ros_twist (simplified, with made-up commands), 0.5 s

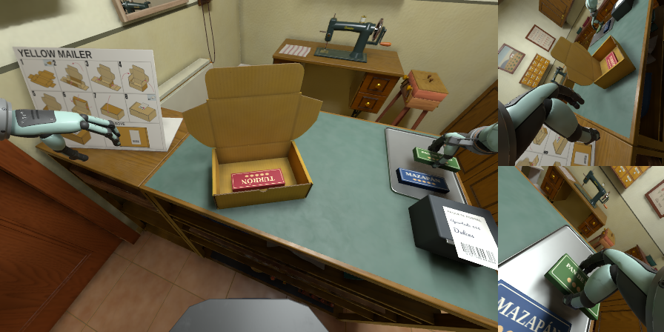R 535 -561 47, 0 0 -100, 91 -42 0, 47, tips 12 8 104, 18 68 106, 3 68 105. L 430 302 192, 24 -4 -97, -55 82 -17, 52, tips 12 -7 105, 18 -71 105, 4 -72 105. Base. Head 0 40. Camera 173 -1 451, 63 0 -77, 0 -100 0

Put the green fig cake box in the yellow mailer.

right_twist: {linear: {x: -0.016, y: 0.184, z: 0.101}, angular: {x: -0.01, y: 0.00, z: 0.18}}
right_gripper: {position: 0.033}
right_thumb: {thumb_x: 0.000, thumb_y: 0.000, thumb_z: 0.000}
right_index: {index_x: 0.000, index_y: 0.000, index_z: 0.000}
right_middle: {middle_x: 0.000, middle_y: 0.000, middle_z: 0.000}
left_twist: {linear: {x: -0.001, y: 0.001, z: 0.000}, angular: {x: 0.00, y: 0.00, z: 0.00}}
left_gripper: {position: 0.053}
left_thumb: {thumb_x: 0.000, thumb_y: 0.000, thumb_z: 0.000}
left_index: {index_x: 0.000, index_y: 0.000, index_z: 0.000}
left_middle: {middle_x: 0.000, middle_y: 0.000, middle_z: 0.000}
cmd_vel: {linear: {x: 0.000, y: 0.000}, angular: {z: 0.000}}
head: {pan: 0.00, tilt: 0.00}
